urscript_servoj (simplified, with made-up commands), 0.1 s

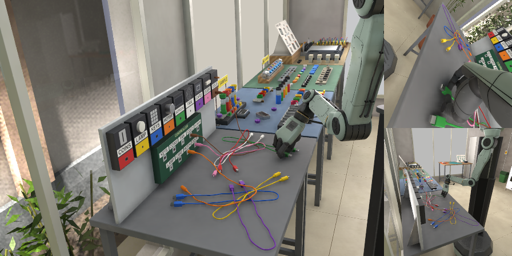R joints 106 10 83 39 -100 -130, 85 -443 854, 10 -33 -94, 93 37 -3, 2, tips 22 40 128, 25 70 131, 8 52 78, -14 50 69. Torso joints 781. Base. Camera 831 767 1550, -26 -89 -36, -95 31 -8
servoj([1.8533, 0.1683, 1.4521, 0.6855, -1.7484, -2.2697])
rq_move(251)
set_thumb([0.022, 0.040, 0.128])
set_index([0.025, 0.070, 0.131])
set_middle([0.008, 0.052, 0.078])
set_ring([-0.014, 0.050, 0.069])
set_torso([0.781])
set_base([0.000, 0.000, 0.0000])

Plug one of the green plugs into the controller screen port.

servoj([1.8444, 0.1642, 1.5101, 0.6824, -1.7830, -2.2077])
rq_move(255)
set_thumb([0.024, 0.053, 0.122])
set_index([0.027, 0.057, 0.123])
set_middle([0.008, 0.053, 0.077])
set_ring([-0.014, 0.051, 0.067])
set_base([0.000, 0.000, 0.0006])
